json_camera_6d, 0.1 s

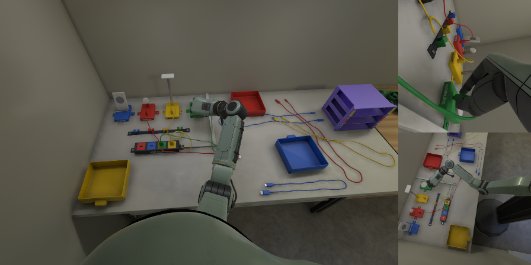R -6 -115 945, -13 -11 99, -97 -20 -15, 1, tips 18 42 149, 21 70 151, 8 53 77, -14 51 68. Base. Head -17 51. Camera 721, 0 -62 -78
{"arm": {"position": [-0.006, -0.115, 0.945], "rotation": [-0.214, 0.974, 0.078, -0.968, -0.200, -0.151], "gripper": 0.001, "thumb": [0.018, 0.042, 0.149], "index": [0.021, 0.070, 0.151], "middle": [0.008, 0.053, 0.077], "ring": [-0.014, 0.051, 0.068]}, "base": [0.000, 0.000, 0.000], "head": [-0.298, 0.899]}

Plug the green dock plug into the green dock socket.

{"arm": {"position": [-0.007, -0.118, 0.948], "rotation": [-0.132, 0.989, -0.063, -0.979, -0.140, -0.148], "gripper": 0.000, "thumb": [0.020, 0.051, 0.147], "index": [0.023, 0.060, 0.148], "middle": [0.008, 0.053, 0.077], "ring": [-0.014, 0.051, 0.068]}, "base": [0.000, 0.000, 0.000], "head": [-0.295, 0.898]}
